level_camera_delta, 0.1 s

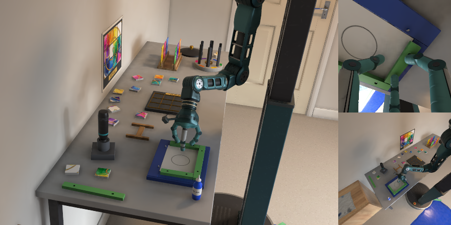R 126 871 1352, -1 100 0, 18 0 98, 47, tips 0 -32 153, 28 16 151, -28 16 151. Base. Camera 916, 4 48 88, 100 -8 0

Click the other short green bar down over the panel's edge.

R500516500500500500499t500500500i499500503m501500504 B500500500
